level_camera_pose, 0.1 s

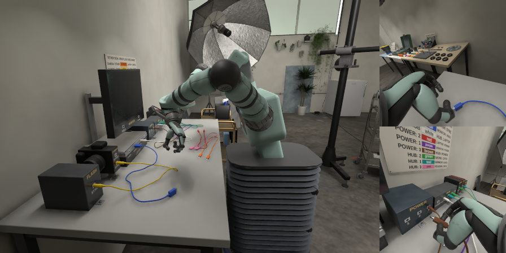R -149 309 1210, -59 80 -13, -21 0 98, 0, tips 15 29 90, 16 46 92, 5 38 52. L -73 281 665, -32 87 -38, -76 0 65, 13, tips 14 -22 90, 14 -57 92, 5 -37 62. Base. Camera 423, -1 27 96, 100 2 0
R463577553441580487479500598000t500500500i500500500m500500500 L482570416468587462424500565013t500500500i500500500m500500500 B500500500

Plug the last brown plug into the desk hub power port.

R462580564441580496494500600000t503521485i505480484
